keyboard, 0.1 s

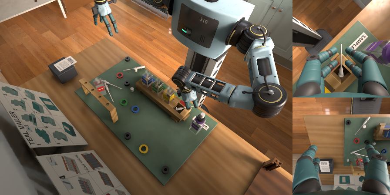R -211 584 854, 0 100 0, 70 0 -71, 112, tips 19 -66 131, 19 66 131, -19 66 131, -19 -66 131. L 236 767 491, 39 92 0, -1 0 -100, 18, tips 19 17 131, 19 -17 131, -19 -17 131, -19 17 131. Base. Camera 1659, 0 83 56, 100 -1 0

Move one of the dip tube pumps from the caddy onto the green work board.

L> d2 f4
